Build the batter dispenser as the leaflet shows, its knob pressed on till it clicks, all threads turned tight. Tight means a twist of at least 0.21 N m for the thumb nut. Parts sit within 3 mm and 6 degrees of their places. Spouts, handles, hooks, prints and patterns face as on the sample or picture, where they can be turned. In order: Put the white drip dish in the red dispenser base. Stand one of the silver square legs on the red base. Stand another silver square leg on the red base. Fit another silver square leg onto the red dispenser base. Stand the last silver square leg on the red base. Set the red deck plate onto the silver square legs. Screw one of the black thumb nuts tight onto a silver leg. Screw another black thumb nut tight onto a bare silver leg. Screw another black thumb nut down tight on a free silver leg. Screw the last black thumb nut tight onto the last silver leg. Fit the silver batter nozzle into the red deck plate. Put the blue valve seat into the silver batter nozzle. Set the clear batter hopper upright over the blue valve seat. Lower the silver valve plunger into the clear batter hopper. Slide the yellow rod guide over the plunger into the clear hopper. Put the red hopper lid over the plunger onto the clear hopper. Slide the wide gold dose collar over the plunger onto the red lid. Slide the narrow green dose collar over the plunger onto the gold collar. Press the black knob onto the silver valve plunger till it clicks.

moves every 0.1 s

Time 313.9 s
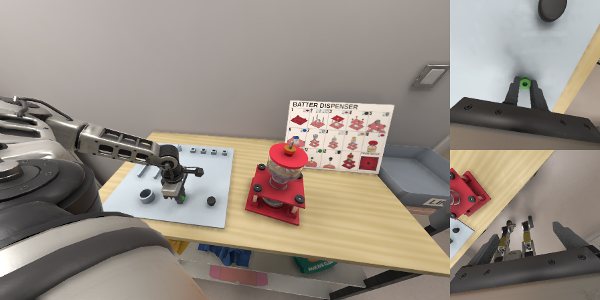C540 R584552260500600500578500437110e614508195 L457629328500600500490500401021e400534307 E539539

hold
L500499500
L500494500
L503487500
L512478500
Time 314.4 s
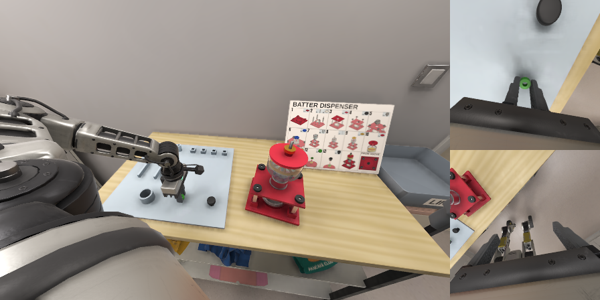C540 R584552260500600500578500437110e614508195 L457626327500600500490500401021e399534306 E539539

L522470501
L531466501
L535466501
L536466501e520499522
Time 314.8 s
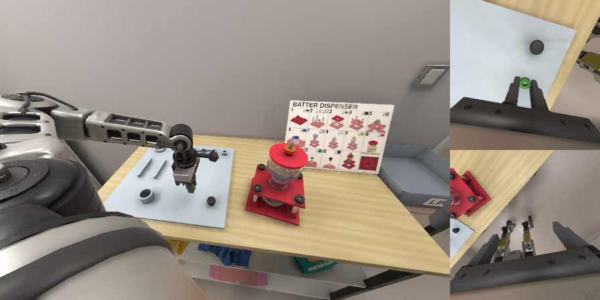C540 R584552260500600500578500437110e614508195 L470612328500600500490500401021e403534311 E539539

L537466501e524495524
L538467501e528493525
L538468501e530493524
Re499500500 L538468501e533491522
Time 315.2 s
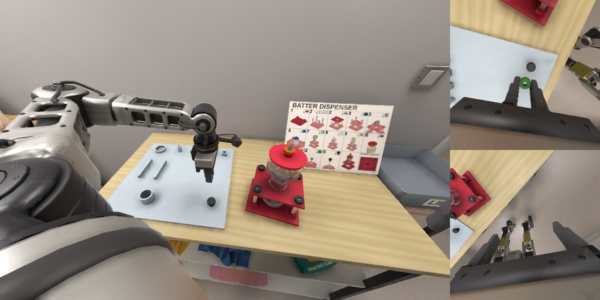C540 R584553260500600500578500437110e615509195 L486598328500600500490500401021e415533321 E539539

L538468500
L539468501
L539469501
L539469501
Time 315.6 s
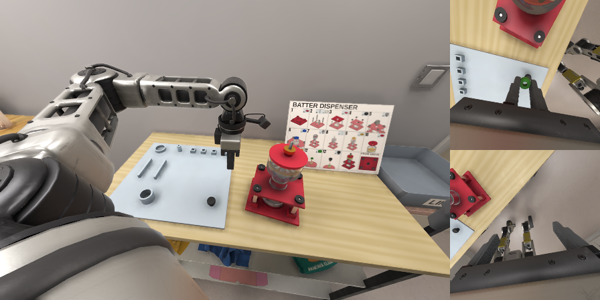C540 R584553260500600500578500437110e614508195 L506581329500600500490500401020e431527330 E539539

L539468501
L539469501
L539470501e540482504
L540470501e541481501
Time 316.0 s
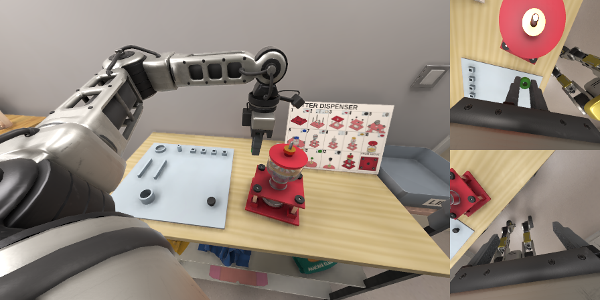C540 R584553260500600500578500437110e614508195 L523567329500600500490500401020e449520333 E539539

L540471501
L539474501
L536479501
L525488501
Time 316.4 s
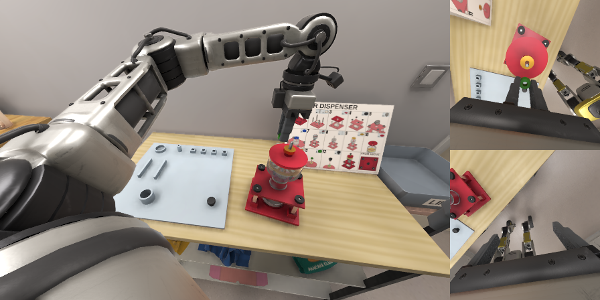C540 R584553260500600500578500437110e614508195 L539557329500600500490500401020e467514332 E539539

L514496501
L506501501
L502503500
hold
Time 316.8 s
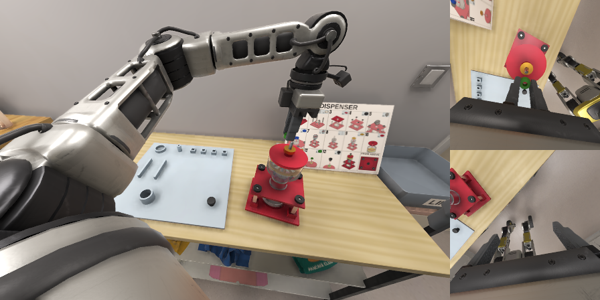C540 R584553260500600500578500437110e614508195 L542557330500600500490500401020e471514331 E539539

L500501500
hold
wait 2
L507502500
L512504499
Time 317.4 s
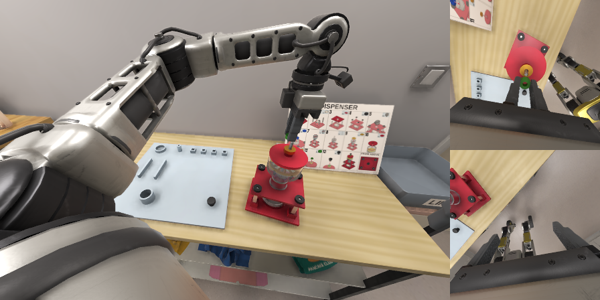C540 R584553260500600500578500437110e614508195 L544558330500600500490500401020e472514331 E539539

L510506499
L505507500
L501507500
L500507500
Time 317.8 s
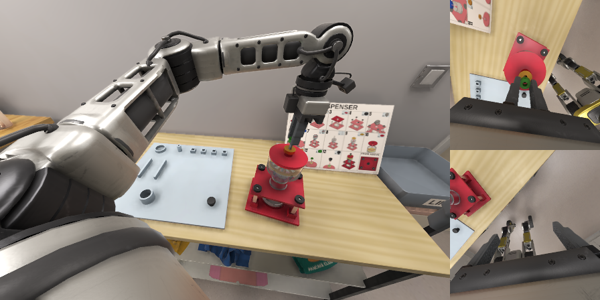C540 R584553260500600500578500437110e614508195 L546561329500600500490500401020e474515330 E539539

L500511500
L500515499
L500513500
L500508500
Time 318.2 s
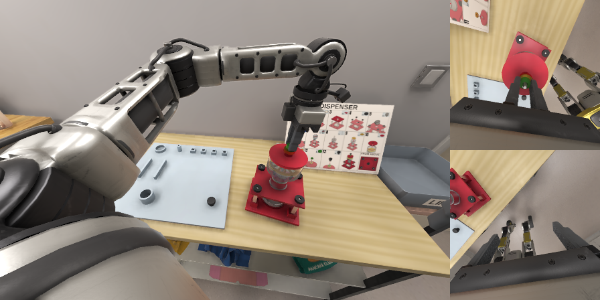C540 R584553260500600500578500437110e614508195 L546566329500600500490500401020e474517331 E539539

L500504500
hold
hold
L500502500500500500515
hold
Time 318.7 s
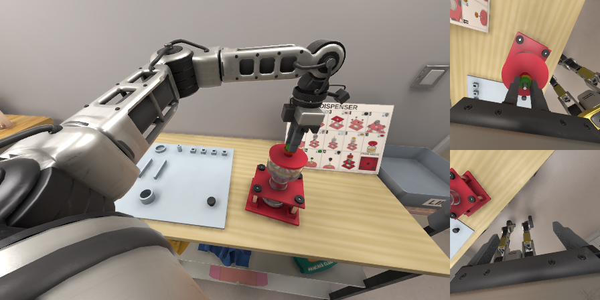C539 R584553260500600500578500437110e614508195 L546567329500600500490500401035e474518331 E539539

hold
hold
L500498500
L500490500
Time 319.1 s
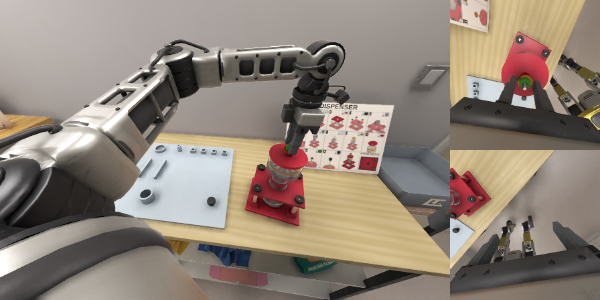C540 R584553260500600500578500437110e614508195 L546566329500600500490500401035e474518331 E539539

L499482500500500500509
L492478498
L482480498
L469496497
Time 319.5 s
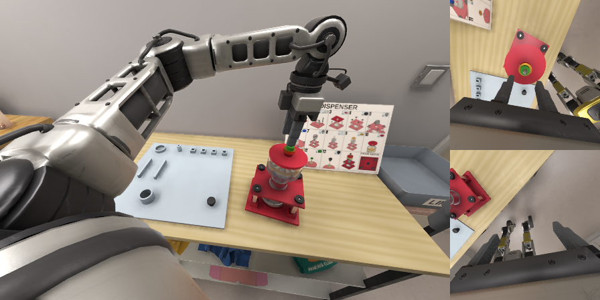C539 R584553260500600500578500437110e614508195 L540558329500600500490500401044e470514331 E539539

L459514496
L457528496e455512505
L458534496
L460537496
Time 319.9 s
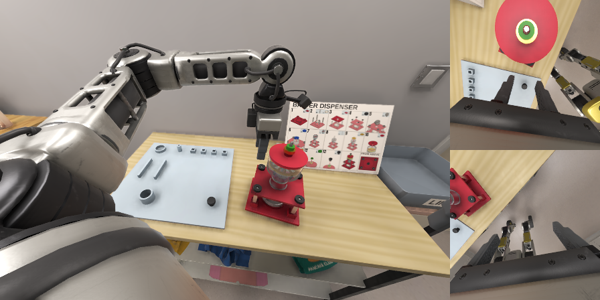C540 R584553260500600500578500437110e614508195 L522571327501600500490500401044e452519333 E539539

L462538496
L463539497
L463539497
L464540496
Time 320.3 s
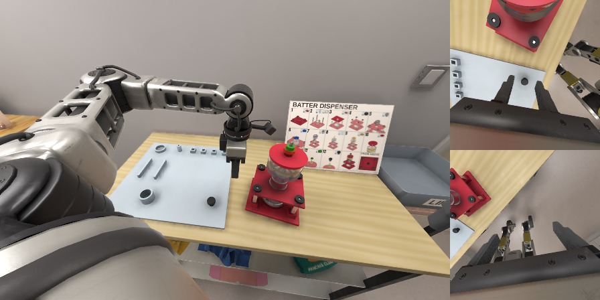C540 R584553260500600500578500437110e614508195 L505588325500600500490500400044e435528331 E539539

L465541496
L467543497
L469544497
L474544498
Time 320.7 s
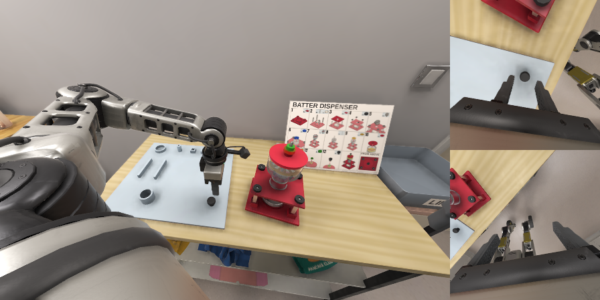C540 R584553260500600500578500437110e614508195 L491607324500600500490500401044e422535325 E539539

L480541498e491507494
L488529499
L496515500
L499507500
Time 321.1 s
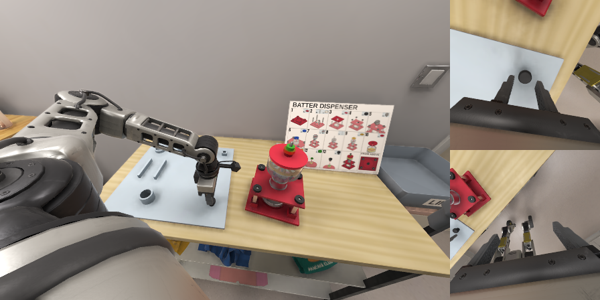C540 R584553260500600500578500437110e614508195 L486619323500600500490500401044e419537324 E539539

L500503500
L500501500
L500501500
hold
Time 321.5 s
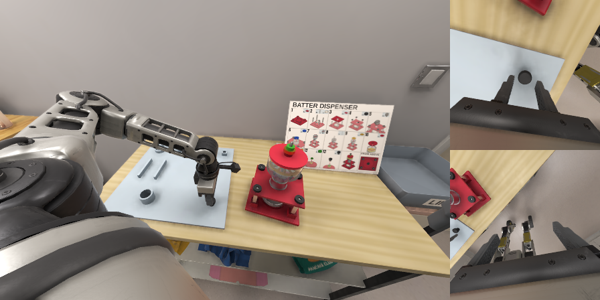C540 R584553260500600500578500437110e614508195 L486619323500600500490500401044e419537324 E539539

hold
hold
L500506500
L500512500
L500517500
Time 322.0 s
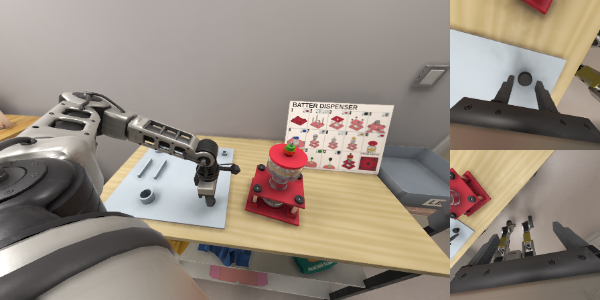C540 R584553260500600500578500437110e614508195 L486622323500600500490500401044e420538324 E539539

L500518500
L500512500
L500504500
hold
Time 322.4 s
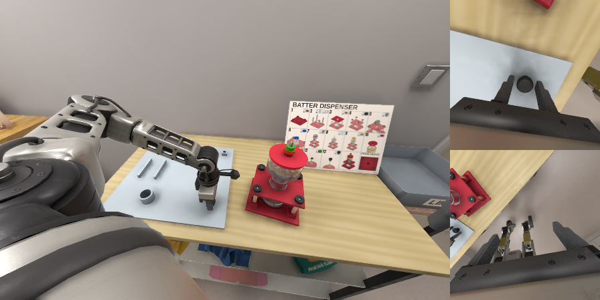C540 R584553260500600500578500437110e614508195 L486627323500600500490500401044e421540325 E539539

L500500500500500500476
hold
hold
hold
L500499500
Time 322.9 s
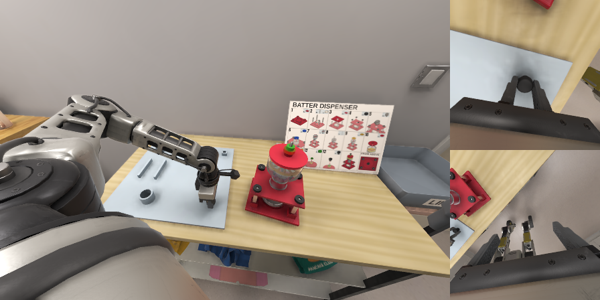C540 R584553260500600500578500437110e614508195 L486627323500600500490500401030e421540325 E539539

L501492500
L502483500
L508470498
L515459495
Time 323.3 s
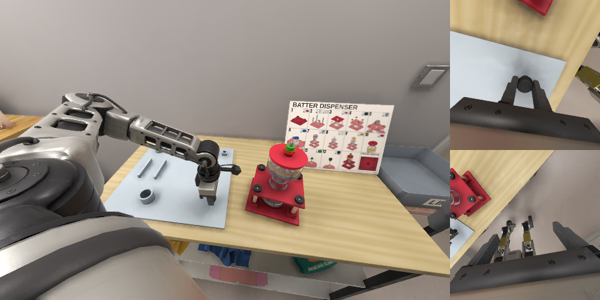C540 R584553260500600500578500437110e614508195 L488620323500600500490500401030e420538324 E539539

L521454493
L523454493e517485510
L525455493
L527456494
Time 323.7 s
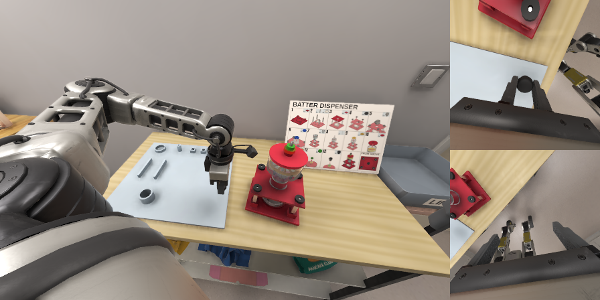C540 R584552260500600500578500437110e614508195 L498599320500600500490500401030e427532328 E539539

L529457498
L531458501
L532460503
L533461506
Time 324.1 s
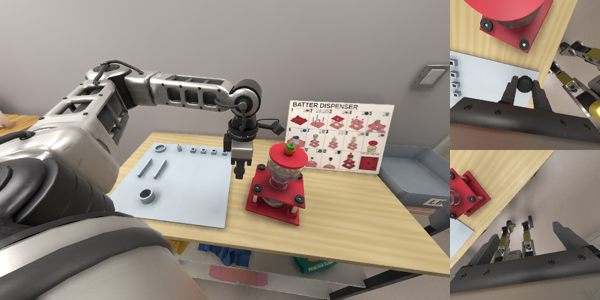C540 R584552260500600500578500437110e614508195 L509582320500600500490500401030e440525332 E539539

L535462509
L536463511e535479501
L537465512
L537467513
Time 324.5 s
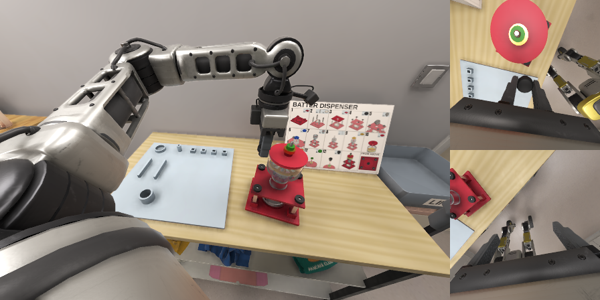C540 R584553260500600500578500437110e614508195 L527563324500600500490500401030e456517333 E539539

L535471513
L532477512
L523489508
L512499504
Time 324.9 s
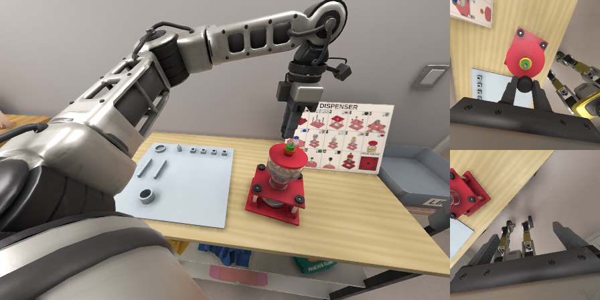C540 R584553260500600500578500437110e614508195 L540554329500600500490500401030e470512331 E539539

L504504502
L501503501
L500502500
L500501500
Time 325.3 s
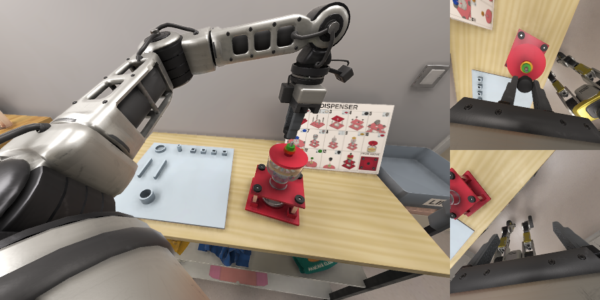C540 R584553260500600500578500437110e614508195 L542555330500600500490500401030e471512331 E539539

hold
hold
hold
L505501500
L510503499
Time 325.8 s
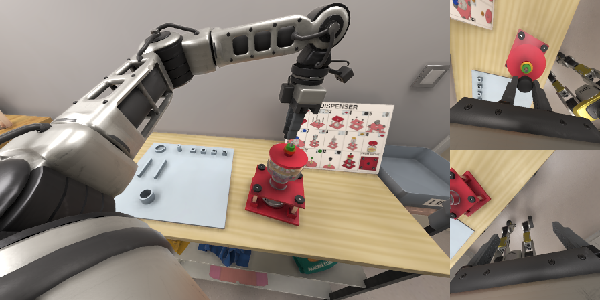C540 R584553260500600500578500437110e614508195 L542555330500600500490500401030e471513330 E539539

L510505499
L506507500
L503507500
L501506500
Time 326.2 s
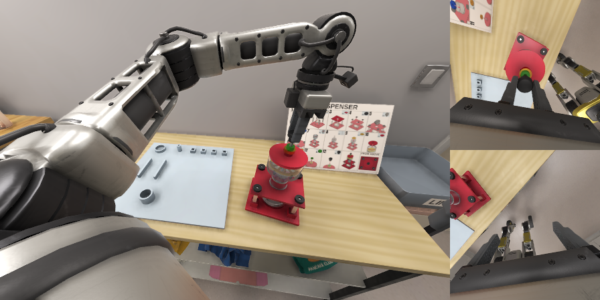C540 R584553260500600500578500437110e614508195 L546558330500600500490500401030e474514330 E539539

L500506500
L500507500
L500507500
L499506500
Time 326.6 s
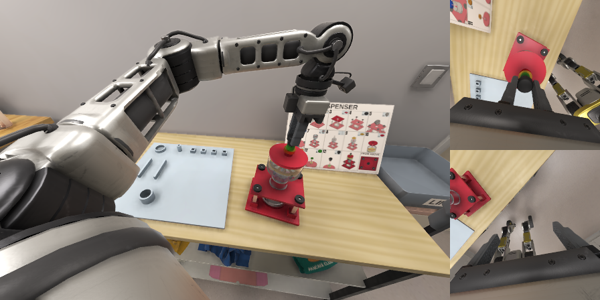C540 R584553260500600500578500437110e614508195 L546561329500600500490500401030e474515330 E539539

hold
L500503500
hold
hold
L500506500
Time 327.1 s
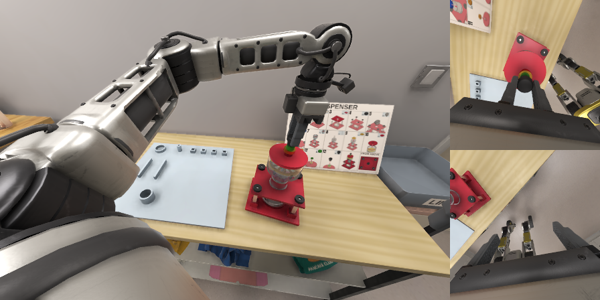C539 R584553260500600500578500437110e614508195 L546561329501600500490500401030e474515331 E539539

L500508500
L499511500
L499514501
L500517501
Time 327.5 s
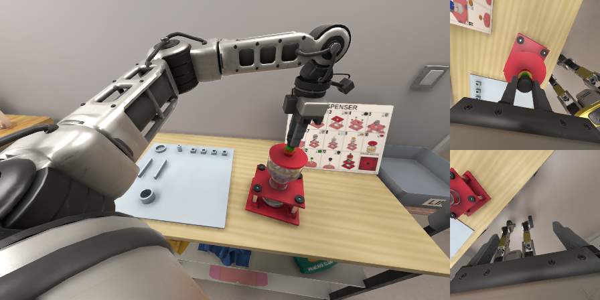C539 R584553260500600500578500437110e615508196 L546561330501600501490501401030e474515331 E539539

L500519501
hold
L499518501
L499514501
L499509501
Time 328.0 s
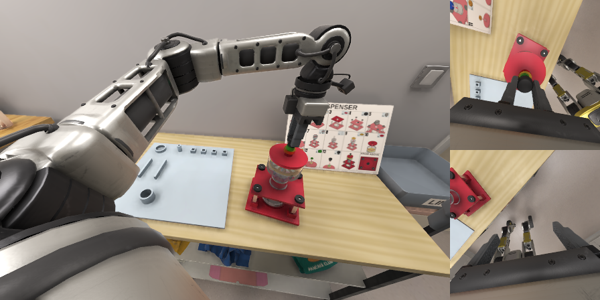C539 R584553260500600500578500437110e615508196 L546561330502600501490501401030e474516331 E539539

L499504501
L499499501
L499494500
L499490500
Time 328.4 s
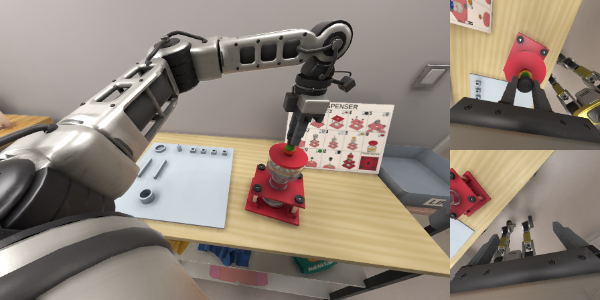C540 R584552260500600500578500437110e614508195 L546559329500600500490500401030e474515330 E539539

L500489500
L500490500
L500493500
L500495500
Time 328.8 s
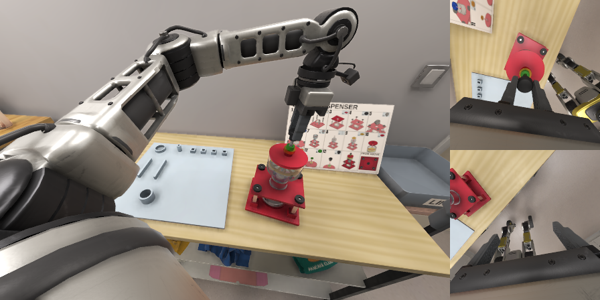C540 R584552260500600500578500437110e614508195 L546556329500600500490500401030e474513330 E539539

hold
L500499500
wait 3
L500504500
L500509499
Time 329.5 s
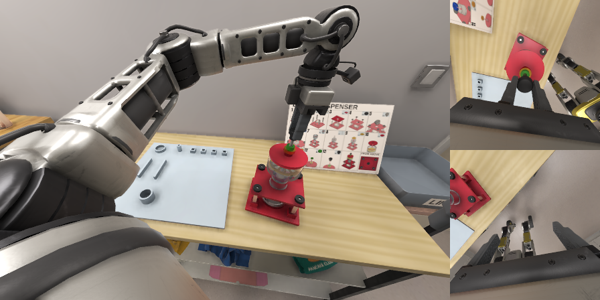C540 R584553260500600500578500437110e614508195 L546556329500600500490500401030e474513330 E539539

L500512499
L500511500
L500508500
L500506500500500500530
